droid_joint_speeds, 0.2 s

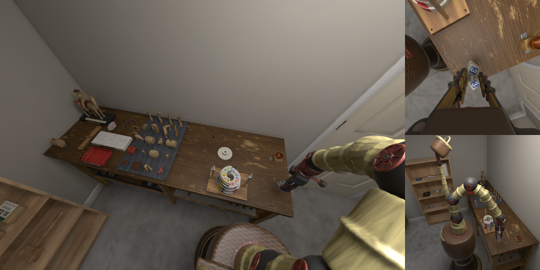R joints 22 0 38 110 -1 31 -91, 429 -162 976, 1 -1 -100, 94 -35 1, 29. Torso joints 282. Base. Head 16 52. Camera 48 210 1767, 59 16 -79, 27 -96 0

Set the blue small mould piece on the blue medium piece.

[-0.34, -0.01, -0.22, -0.19, 0.00, 0.43, 2.09, 0.87, 0.000, 0.000, 0.000, 0.00, 0.00, 0.00]
